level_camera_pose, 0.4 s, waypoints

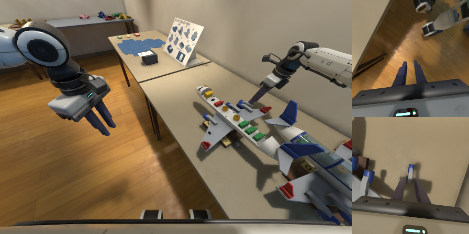R 418 414 482, -10 98 15, 82 0 58, 31. L -234 332 238, 0 100 0, -25 0 -97, 23. Base. Head 0 49. Camera 475, 0 75 66, 100 0 0
R605603370490598515582500558031 L441583310500600500475500403023 B500500500 E500500

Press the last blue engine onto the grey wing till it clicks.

R604604370490598514582500558031
